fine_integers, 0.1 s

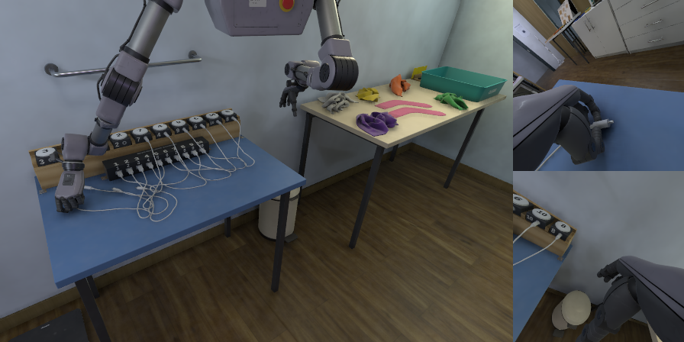R 190 -250 205, 0 0 -100, 100 0 0, 96, tips 15 -12 123, 26 105 124, 5 106 125, -16 106 122, -40 102 103. L 40 648 -3, 6 -3 -100, 92 -38 7, 0, tips 13 -38 106, 22 -56 108, 5 -44 71, -11 -40 63, -27 -38 56. Base. Camera -948 399 695, 77 -34 -54, -38 -92 4
19010,-24998,20468,-22205,-22220,-4,9600,1502,-1206,12306,2592,10543,12444,500,10633,12532,-1610,10618,12174,-3972,10202,10318,3964,64759,-338,25666,17088,478,0,1333,-3787,10639,2176,-5636,10764,500,-4378,7073,-1137,-4002,6283,-2712,-3769,5636,0,0,0

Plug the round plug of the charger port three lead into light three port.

19010,-25019,20481,-22206,-22220,-3,9600,1499,-1201,12307,2591,10539,12445,500,10631,12533,-1610,10615,12175,-3972,10200,10320,4039,64825,1962,25739,16976,475,0,1860,-5456,9804,2078,-4052,9838,500,-4376,6845,-1135,-4002,6043,-2712,-3769,5436,20,2,-4
